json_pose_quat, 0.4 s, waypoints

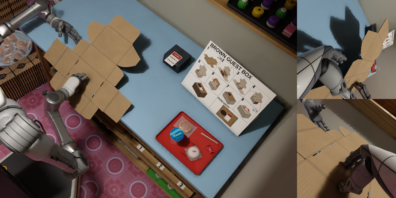R 502 32 815, 56 6 -83, 81 17 56, 49, tips 13 18 134, 25 83 136, 6 83 136, -11 85 131. L 633 252 906, -39 -92 5, -68 33 66, 104, tips 9 10 133, 25 -113 135, 6 -112 135, -11 -113 131. Base. Camera 15 -765 2213, 42 29 -86, 67 -73 8
{"right": {"position": [0.502, 0.032, 0.815], "rotation": [0.205, 0.607, 0.738, 0.211], "gripper": 0.049, "thumb": [0.013, 0.018, 0.134], "index": [0.025, 0.083, 0.136], "middle": [0.006, 0.083, 0.136], "ring": [-0.011, 0.085, 0.131]}, "left": {"position": [0.633, 0.252, 0.906], "rotation": [0.705, 0.558, -0.406, 0.161], "gripper": 0.104, "thumb": [0.009, 0.010, 0.133], "index": [0.025, -0.113, 0.135], "middle": [0.006, -0.112, 0.135], "ring": [-0.011, -0.113, 0.131]}, "base": [0.000, 0.000, 0.000]}

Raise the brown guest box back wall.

{"right": {"position": [0.506, 0.031, 0.809], "rotation": [0.205, 0.607, 0.738, 0.214], "middle": [0.006, 0.085, 0.136], "ring": [-0.011, 0.084, 0.131]}, "left": {"position": [0.633, 0.185, 0.901], "index": [0.025, -0.112, 0.135], "middle": [0.007, -0.112, 0.135]}, "base": [-0.001, 0.000, -0.001]}
